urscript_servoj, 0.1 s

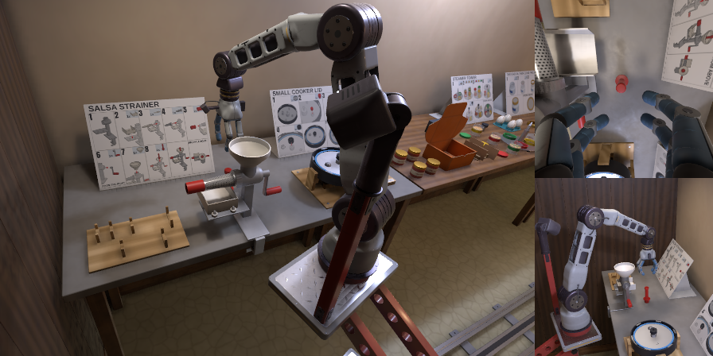R joints -8 15 104 0 60 23, 765 71 223, 0 0 -100, 97 -25 0, 60, tips 18 -42 147, 18 34 147, -18 33 147, -18 -31 147. Torso joints 429. Base. Camera 13 639 734, 57 -59 -57, -67 -74 10
servoj([-0.1431, 0.2690, 1.8236, 0.0018, 1.0502, 0.3928])
rq_move(135)
set_thumb([0.018, -0.042, 0.147])
set_index([0.018, 0.034, 0.147])
set_middle([-0.018, 0.033, 0.147])
set_ring([-0.018, -0.031, 0.147])
set_torso([0.429])
set_base([0.000, 0.000, 0.0000])

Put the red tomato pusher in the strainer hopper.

servoj([-0.1444, 0.2855, 1.8880, 0.0021, 0.9671, 0.3940])
rq_move(172)
set_thumb([0.018, -0.032, 0.147])
set_index([0.018, 0.022, 0.147])
set_middle([-0.018, 0.021, 0.147])
set_ring([-0.018, -0.025, 0.147])
set_base([0.000, 0.000, 0.0003])
